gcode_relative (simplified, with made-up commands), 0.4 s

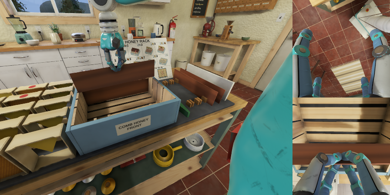R 528 -293 205, 1 -4 -100, 92 38 0, 1, tips 0 -7 122, 7 0 123, 0 7 123, -7 0 122. L 324 341 447, 0 0 -100, 0 -100 0, 126, tips 0 73 123, 73 0 123, 0 -73 123, -73 0 123. Base. Head -46 34. Camera 138 -64 358, 57 -59 -56, -72 -70 0

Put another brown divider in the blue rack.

T1 G91 G1 X1.7 Y2.9 Z-5.8 A0.7 B-0.3 C0.0 S0.0
